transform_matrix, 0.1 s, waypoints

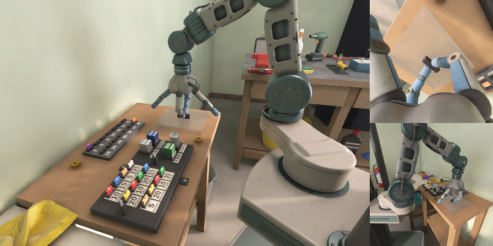R 508 25 46, 0 0 -100, 88 48 0, 160, tips 0 -126 136, 14 0 153, 0 126 136, -14 0 153. Base. Camera 20 482 387, 63 -60 -50, -69 -72 -2
matrix: -0.480 0.877 -0.004 0.508 0.877 0.480 -0.003 0.025 0.000 -0.005 -1.000 0.046; gripper: 0.160; thumb: 0.000 -0.126 0.136; index: 0.014 0.000 0.153; middle: 0.000 0.126 0.136; ring: -0.014 0.000 0.153
base: 0.000 0.000 0.000

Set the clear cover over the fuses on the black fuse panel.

matrix: -0.469 0.883 0.004 0.508 0.883 0.469 -0.001 0.025 -0.003 0.003 -1.000 0.076; index: -0.002 0.000 0.144; ring: 0.002 0.000 0.143
base: 0.001 0.000 0.001
